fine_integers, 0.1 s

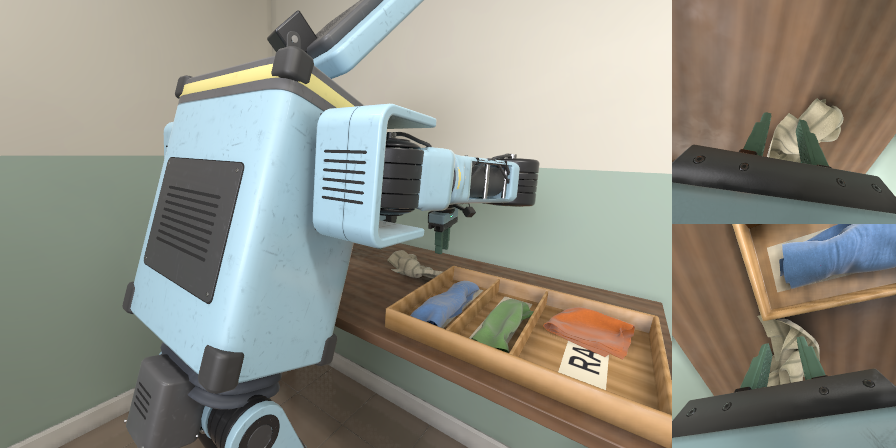R 594 -118 951, 9 0 -100, -100 -1 -9, 36. L 539 66 939, 13 1 -99, 99 1 13, 36. Base. Camera -370 -511 1246, 74 64 -22, 66 -75 2
59443,-11774,95122,-21815,21645,-1016,3615,53945,6613,93908,21469,21651,1500,3622,0,0,0

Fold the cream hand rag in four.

59621,-11012,94982,-21790,21625,-1010,3615,53939,6610,93872,21470,21652,1494,3622,-7,-7,-1
